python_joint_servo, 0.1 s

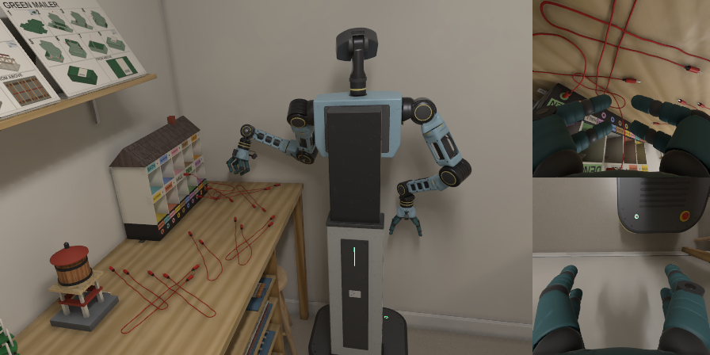R joints -6 33 -45 91 20 -64 -48, 265 -200 658, 0 0 -100, 0 100 0, 112, tips 19 -66 131, 19 66 131, -19 66 131, -19 -66 131. L joints 35 -5 75 111 -59 -95 -41, 186 593 954, -35 28 -89, -61 -79 -1, 20, tips 19 18 109, 19 -18 110, -19 -19 109, -19 19 109. Torso joints 791. Base. Camera -1611 -127 1681, 89 28 -36, 27 -96 -8
right.servo_j([-0.109, 0.569, -0.781, 1.584, 0.345, -1.113, -0.838])
right.gripper.move(0.112)
right.move_thumb(0.019, -0.066, 0.131)
right.move_index(0.019, 0.066, 0.131)
right.move_middle(-0.019, 0.066, 0.131)
right.move_ring(-0.019, -0.066, 0.131)
left.servo_j([0.618, -0.079, 1.314, 1.937, -1.038, -1.656, -0.709])
left.gripper.move(0.020)
left.move_thumb(0.019, 0.018, 0.109)
left.move_index(0.019, -0.018, 0.110)
left.move_middle(-0.019, -0.019, 0.109)
left.move_ring(-0.019, 0.019, 0.109)
torso.move(0.791)
base.move(0.000, 0.000, 0.000)

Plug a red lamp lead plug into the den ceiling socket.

left.servo_j([0.639, -0.067, 1.341, 1.928, -1.118, -1.696, -0.559])
left.move_index(0.019, -0.018, 0.109)
left.move_ring(-0.019, 0.018, 0.109)
